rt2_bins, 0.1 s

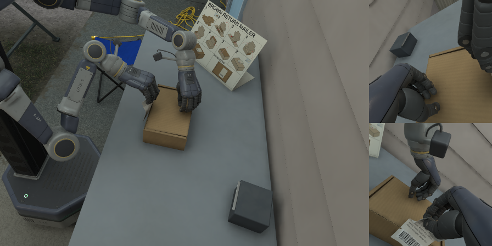R 491 -11 962, 35 -1 -94, 94 -4 35, 0, tips 15 44 124, 21 54 125, 5 53 124, -12 49 121, -28 52 109. L 609 14 913, -1 -7 -100, -44 89 -5, 13, tips 14 -32 125, 21 -60 125, 4 -60 125, -12 -61 122, -28 -63 109. Base. Camera 584 -675 1663, 5 63 -77, 98 11 15

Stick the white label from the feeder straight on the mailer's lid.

0 128 128 128 128 128 128 255 128 128 128 128 128 128 128 128 128 128 128 128 128 128 128 128 128 128 128 128 128 213 128 127 128 128 128 128 128 128 128 128 128 128 128 128 128 128 128 128
